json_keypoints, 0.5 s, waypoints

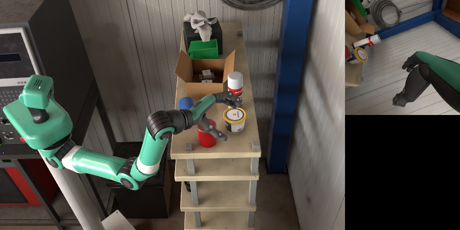R 686 434 286, 49 56 -67, -32 83 46, 100, tips 21 -2 153, 30 118 155, 6 118 155. Camera 1262 -193 1116, -60 42 -68, 65 75 -12
{"arm": {"points": [627.0, 367.2, 366.5, 704.7, 384.9, 258.7, 666.5, 484.1, 313.9], "thumb": [21.4, -2.2, 153.1], "index": [29.8, 117.8, 154.8], "middle": [5.8, 118.3, 154.6]}}

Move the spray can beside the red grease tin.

{"arm": {"points": [597.1, 407.5, 331.5, 684.2, 456.3, 242.0, 607.8, 534.8, 290.6], "thumb": [21.4, -3.0, 153.9], "index": [29.8, 118.0, 154.7], "middle": [5.8, 118.4, 154.6]}}
